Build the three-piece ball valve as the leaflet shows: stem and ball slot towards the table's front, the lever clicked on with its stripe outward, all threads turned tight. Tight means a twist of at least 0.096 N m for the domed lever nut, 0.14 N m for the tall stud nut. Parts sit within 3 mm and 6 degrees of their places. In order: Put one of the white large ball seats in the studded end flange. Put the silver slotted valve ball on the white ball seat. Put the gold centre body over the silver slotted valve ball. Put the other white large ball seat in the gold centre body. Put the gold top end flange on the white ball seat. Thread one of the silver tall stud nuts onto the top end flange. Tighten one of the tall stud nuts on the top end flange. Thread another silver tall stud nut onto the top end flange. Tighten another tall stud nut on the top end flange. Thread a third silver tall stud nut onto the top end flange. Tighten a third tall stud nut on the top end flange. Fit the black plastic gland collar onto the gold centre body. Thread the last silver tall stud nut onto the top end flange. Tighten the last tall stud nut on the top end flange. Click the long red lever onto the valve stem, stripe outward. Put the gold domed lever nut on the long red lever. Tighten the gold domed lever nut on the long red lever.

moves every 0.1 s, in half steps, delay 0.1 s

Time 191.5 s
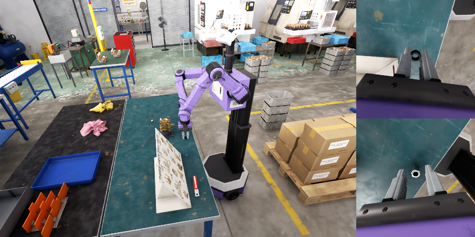C534 R504739587500600500571500571040e498657667 L503721518500600500600500503021e550597517

hold
R500502500
R500502500
hold
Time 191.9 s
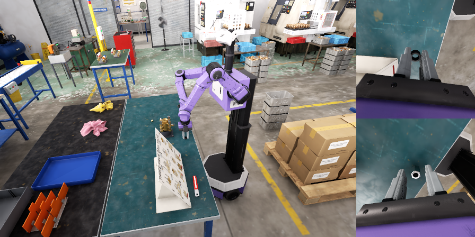C534 R504739587500600500571500571023e498657666 L503721518500600500600500503021e550597517

hold
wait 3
R500486500
R498470499500498500500
R490440497500488500500e498472509
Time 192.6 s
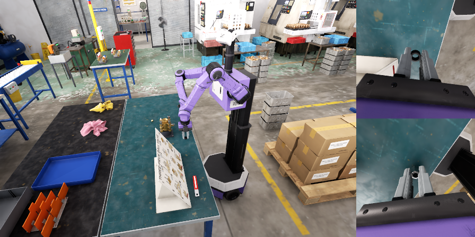C534 R504738587500600500571500571016e498656667 L503721518500600500600500503021e550597517

R479416491500476500500e498462506
R459392484502456501500e497456500
R441378478502438501500
R431372472502426501500
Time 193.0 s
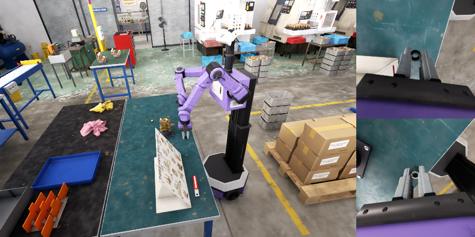C534 R499723585500600500555500583016e498649667 L503721518500600500600500503021e550597517

R425370470500422500500e497452478
R424374464500420500500e498462470
R422380458500420500500e495470454
R417398444500418500500e494482435
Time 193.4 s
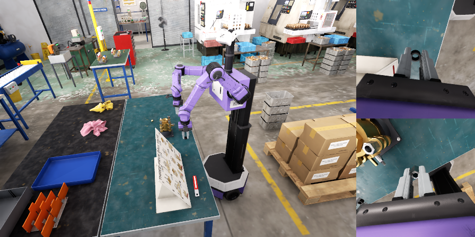C534 R486702580500600500514500599016e497642663 L503721518500600500600500503021e551597517

R410420433500416500500e495494418
R395454440500416500500e497510415
R381482454499420502500e499526419
R377510474499428502500e502538426
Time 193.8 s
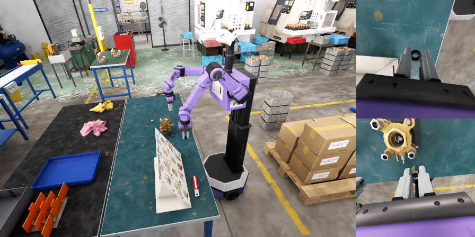C534 R471692570501600501468500595016e497642650 L503721518500600500600500503021e550597517

R383528488499438502500e504542435
R417544497499456502500e505540454
R452546501e504534478
R482536501
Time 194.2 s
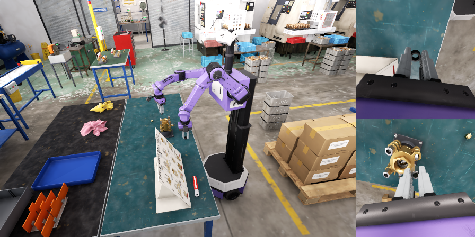C534 R455697569501600500443501582016e498649641 L503721518500600500600500503021e550597517

hold
hold
hold
hold
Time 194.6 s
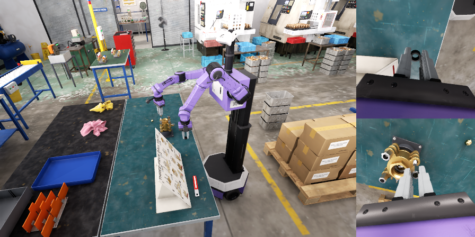C534 R455699569500600500442500582016e498650641 L503721518500600500600500503021e550597517

R498504499
R498508499
R498514496
R498520496
R498522496
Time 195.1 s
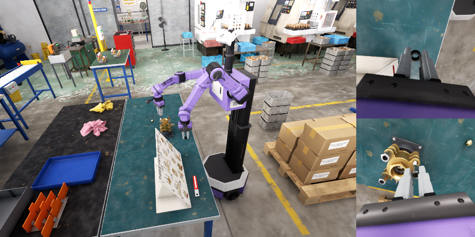C534 R454701569500600500442500582016e498651640 L503721518500600500600500503021e550597517

R497524498
R498522499
R500522500
R500518500
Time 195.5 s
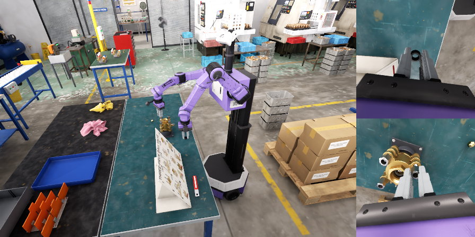C534 R454704568500600500442500582016e498652639 L503721518500600500600500503021e550597517

R500514500
hold
hold
hold
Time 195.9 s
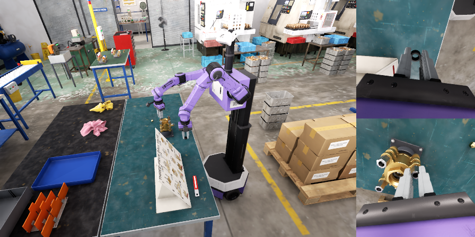C534 R454706568500600500442500582016e498653640 L503721518500600500600500503021e550597517

R497502500500546500500e500498500
R497502500500592500500
R499502502500630500500
R499504502502644501500e498480499
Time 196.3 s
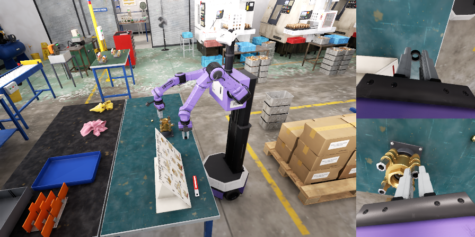C534 R454706568500600500467500594016e498651640 L503721518500600500600500503021e550597517

R499504502502648501500
R499504502500650500500
R499504502500650500500e498480496
R499504502500650500500
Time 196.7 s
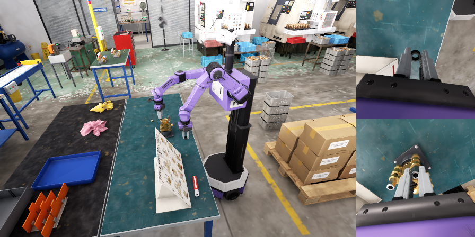C534 R454706568500600500546500589016e498647640 L503721518500600500600500503021e550597517

R499504502500648500500
R499504502500648500500e501476498
R499504502501650498500
R500504500501650498500
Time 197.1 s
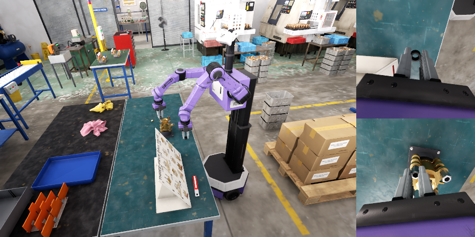C534 R454706568500600500597500526016e498643639 L503721518500600500600500503021e550597517

R500504500500650500500e504474495
R500504500500648500500
R500504500500648500500e504478495
R500504500500648500500
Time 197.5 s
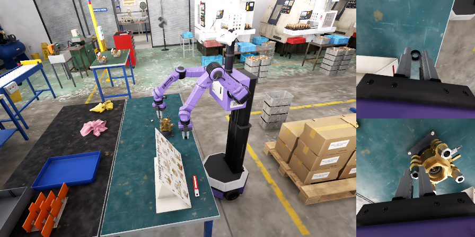C534 R454706568500600500584500446016e499639638 L503721518500600500600500503021e550597517

R500504500500650500500
R500504500500650500500e505474486
R500504500500650500500
R500504500500648500500
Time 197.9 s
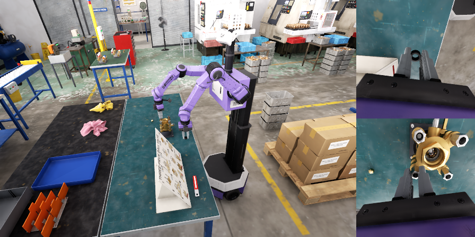C534 R454706568500600500516500401016e500634637 L503721518500600500600500503021e550597517

R500504500500648500500e510474487
R500504500500648500500
R500504500500648500500
R500504500500648500500e512474481
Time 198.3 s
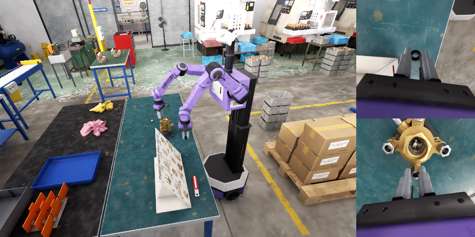C534 R454706568500600500438500421016e501630634 L503721518500600500600500503021e550597517

R500504500500640500500
R500504500500628500500
R500502500500588500500e515476477
R500502500500550500500
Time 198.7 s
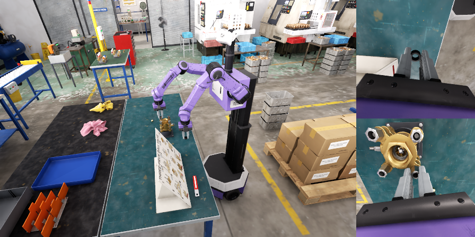C534 R454707568500600500401500486016e503625631 L503721518500600500600500503021e550597517

hold
hold
hold
hold
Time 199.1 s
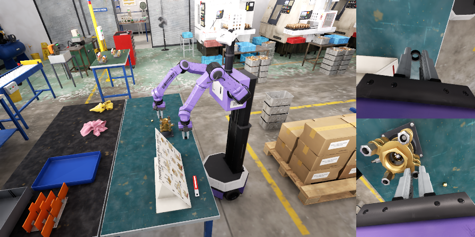C534 R454707568500600500400500500016e504624630 L503721518500600500600500503021e550597517

R500502500500498500513
hold
hold
hold
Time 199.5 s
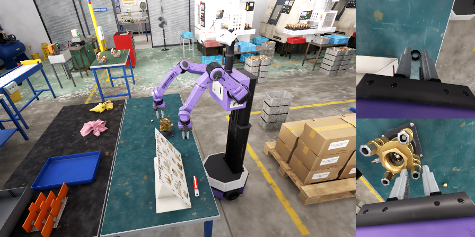C534 R454707568500600500400500500029e504624630 L503721518500600500600500503021e550597517

R500500500500474500500
R500500500500430500500
R500500500500388500500e487520517
R500500500500364500500
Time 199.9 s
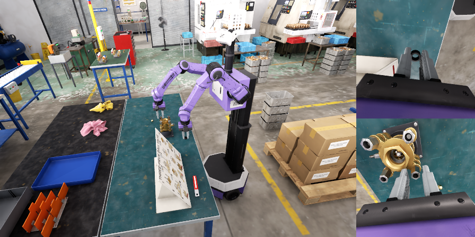C534 R454707568500600500404500471029e504626631 L503721518500600500600500503021e550597517

R500500500500356500500
R500500500500352500500e487528520
R500500500500352500500
R500500500500350500500e487534520
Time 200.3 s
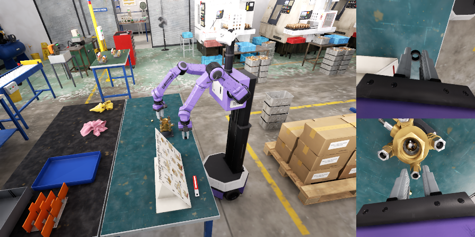C534 R454707568500600500455500411029e501630634 L503721518500600500600500503021e550597517

R500500500500352500500
R500500500500352500500
R500500500500352500500e492530514
R500500500500350500500
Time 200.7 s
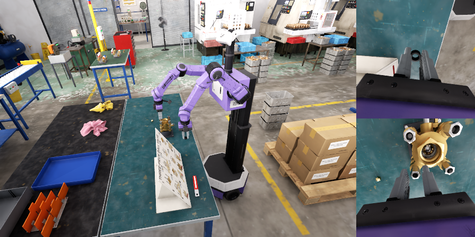C534 R454707568500600500536500407029e500634636 L503721518500600500600500503021e550597517

R500500500500352500500
R500500500500352500500e494532511
R502500501500352500500
R500500500500350500500
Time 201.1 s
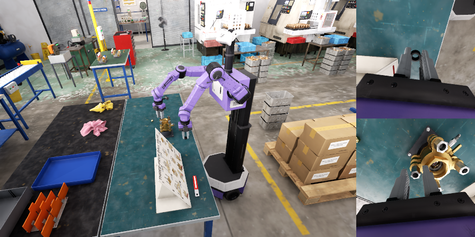C534 R454707568500600500593500463029e498639638 L503721518500600500600500503021e550597517

R499500502500350500500e497530508
R500500500500350500500
R500500500500352500500
R500500500500352500500e498528503
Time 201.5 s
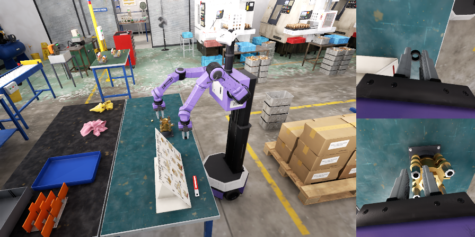C534 R454707568501600500590499544029e498644639 L503721518500600500600500503021e550597517

R500500500500352500500
R502500501500352500500e499530502
R500502500500352500500
R500500500499352502500e499530504
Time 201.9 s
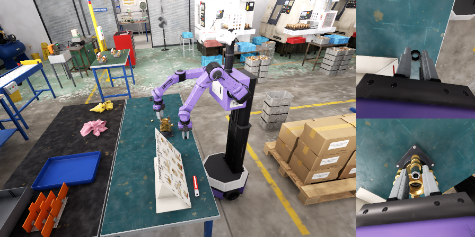C534 R454707568501600501528499596029e498648639 L503721518500600500600500503021e550597517

R500500500499360502500
R500500500500376500500
R500500500500408500500
R500500500500446500500
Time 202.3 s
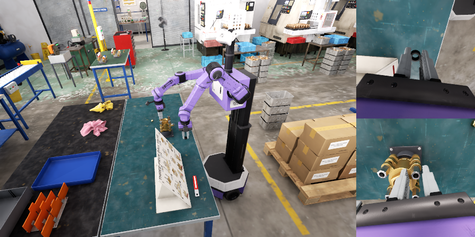C534 R454707568500600501459499591029e498651639 L503721518500600500600500503021e550597517

hold
hold
R502500501500500500471
R500500500500500500500
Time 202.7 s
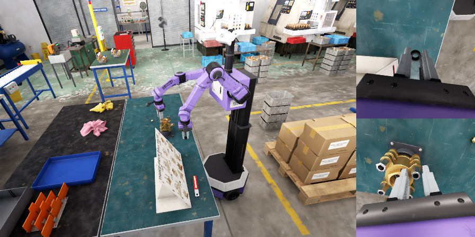C534 R454707568500600500449500586025e498651640 L503721518500600500600500503021e550597517

hold
R500500500
R500500500500524500500e500502500
R500500500500568500500
R500500500500612500500e500488503
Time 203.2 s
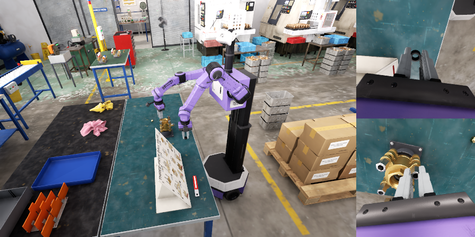C534 R454707568500600500454500589016e498651640 L503721518500600500600500503021e550597517

R500500500500638500500
R500500500500646500500
R500500500500648500500e500478500
R500500500500648500500
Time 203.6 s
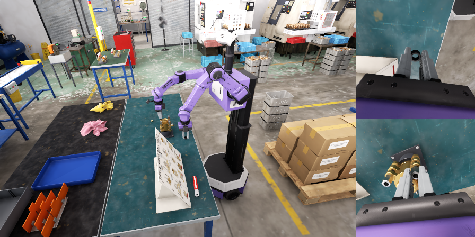C534 R454707568500600500526500597016e498647639 L503721518500600500600500503021e551597517

R500500500500648500500
R501500498500650500500e500474493
R501500498500650500500
R501500498500650500500e502474494
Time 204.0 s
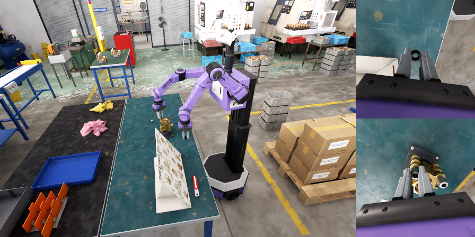C534 R454707568500600500589500546016e498643639 L503721518500600500600500503021e550597517

R501500498500648500500
R501500498500648500500e504476495
R498500499500648500500
R498500499500648500500
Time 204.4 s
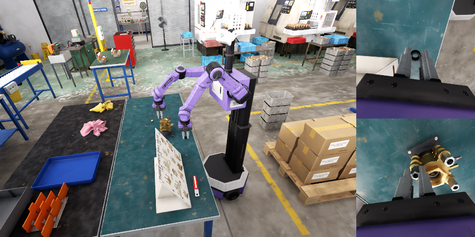C534 R454707568500600500594500466016e499639638 L503721518500600500600500503021e550597517

R498500499500650500500e506474489
R498500499500650500500
R498500499500650500500
R498500499500648500500e509474489
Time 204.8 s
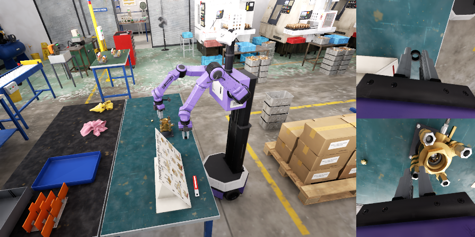C534 R454707568500600500538500408016e500634636 L503721518500600500600500503021e550597517

R498500499500648500500
R498500499500648500500
R498500499500650500500e512472481
R498500499500650500500
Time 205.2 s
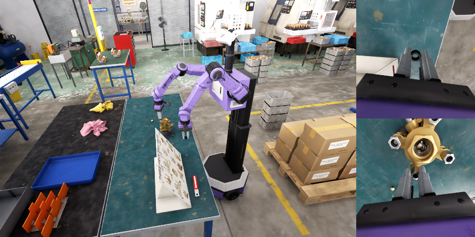C534 R454707568500600500458500409016e501630634 L503721518500600500600500503021e550597517

R498500499500650500500e513476483
R500500500500640500500
R500500500500622500500
R500500500500590500500e515476477
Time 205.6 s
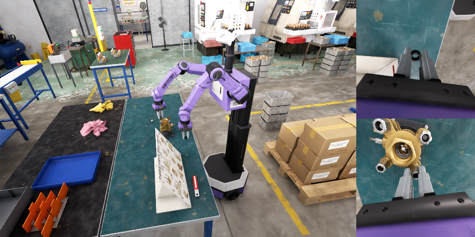C534 R454707568500600500405500468016e504626631 L503721518500600500600500503021e550597517

R500500500502554501500
hold
hold
hold
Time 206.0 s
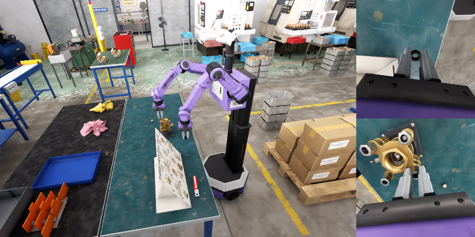C534 R454707568500600500400500499016e505624628 L503721518500600500600500503021e550597517

hold
R500500500500500500513
hold
hold
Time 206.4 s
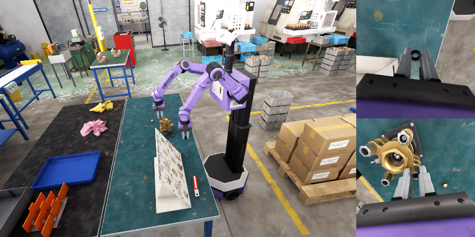C534 R454707568500600500400500500029e505624628 L503721518500600500600500503021e550597517

hold
R499500502500492500500
R500500500500454500500
R500500500500408500500
R500500500500374500500e484522521
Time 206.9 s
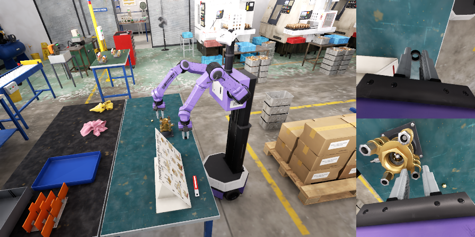C534 R454707568500600500401500488029e505624629 L503721518500600500600500503021e550597517

R499500502500358500500
R499500502500354500500
R500500500500352500500e486528522
R500500500500350500500
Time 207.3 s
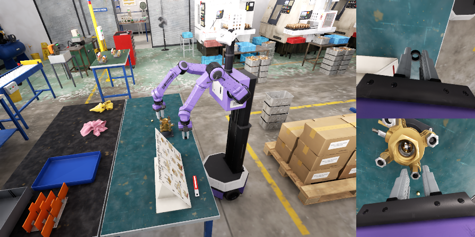C534 R454707568500600500437500422029e502628633 L503721518500600500600500503021e550597517

R500500500500350500500
R500500500500350500500e489530517
R500500500500352500500
R500500500500352500500
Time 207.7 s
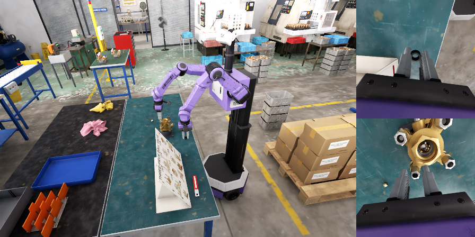C534 R454707568500600500516500401029e500633635 L503721518500600500600500503021e550597517

R502500501500352500500e492530517
R502500501500352500500
R502500501500352500500
R500500500500352500500e494532508
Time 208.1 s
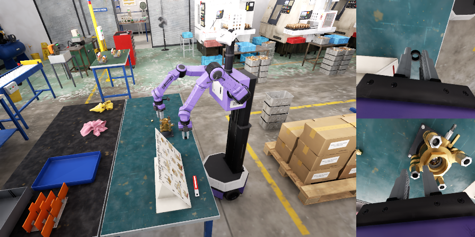C534 R454707568500600500583500445029e499637637 L503721518500600500600500503021e550597517

R500500500500350500500
R500500500500350500500
R499500502500352500500e497530508
R500500500500352500500
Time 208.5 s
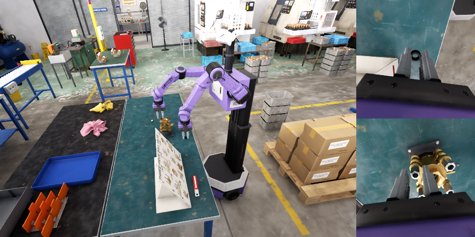C534 R454707568501600500597499525029e498642638 L503721518500600500600500503021e550597517

R500500500500352500500
R500500500499350502500e496526505
R500500500499350502500
R500500500500350500500e499530504 Le500502500
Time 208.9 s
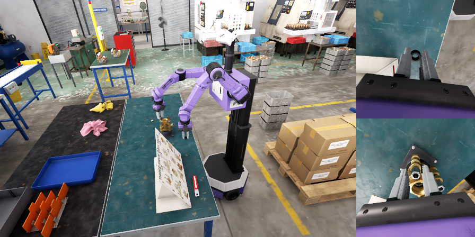C534 R454707568500600500547499588029e498646639 L503721518500600500600500503021e550597517

R500500500500354500500
R500500500500370500500
R500500500500392500500e502522504
R500500500500428500500
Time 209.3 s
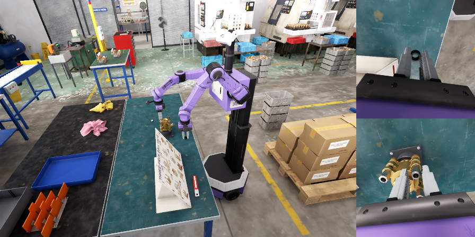C534 R454707568500600500471500596029e498650639 L503721518500600500600500503021e550597517

hold
hold
R500500500500498500471
hold
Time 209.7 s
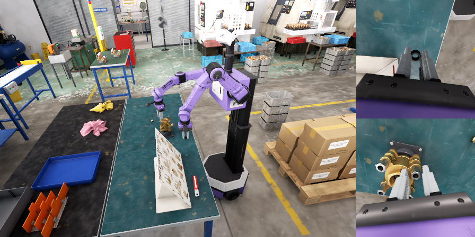C534 R454707568500600500449500586029e498651639 L503721518500600500600500503021e550597517

hold
hold
R500500500500508500500
R500500500500546500500
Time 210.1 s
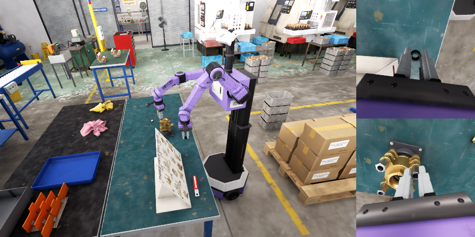C534 R454707568500600500450500587016e498651639 L503721518500600500600500503021e550597517

R500500500500590500500
R500500500500626500500e500480500
R500500500500642500500
R500500500500648500500
